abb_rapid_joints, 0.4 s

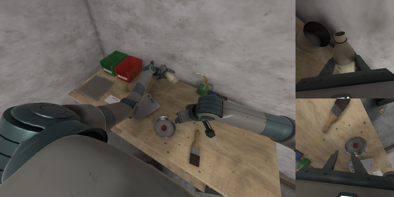R joints 70 21 -87 129 -124 90 -118, 455 24 170, 22 21 -95, -68 73 0, 52. L joints 36 9 6 62 -136 54 27, 877 266 81, 75 -41 -53, 33 -47 82, 65. Torso joints 907. Camera 122 40 724, 52 32 -79, 52 -85 0
T_ROB_R: MoveAbsJ [69.6,20.7,-87.4,129.0,-124.0,90.2,-117.6], vmax, fine, tool0;
T_ROB_R: g_MoveTo 52.2;
T_ROB_L: MoveAbsJ [36.3,9.2,5.8,61.8,-135.9,54.5,26.8], vmax, fine, tool0;
T_ROB_L: g_MoveTo 65.2;
Set_torso [906.8];

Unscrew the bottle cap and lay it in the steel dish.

T_ROB_R: MoveAbsJ [75.4,28.9,-82.3,127.9,-114.4,87.9,-126.4], vmax, fine, tool0;
T_ROB_L: MoveAbsJ [37.2,8.4,7.0,60.8,-138.4,55.4,33.5], vmax, fine, tool0;
T_ROB_L: g_MoveTo 60.5;
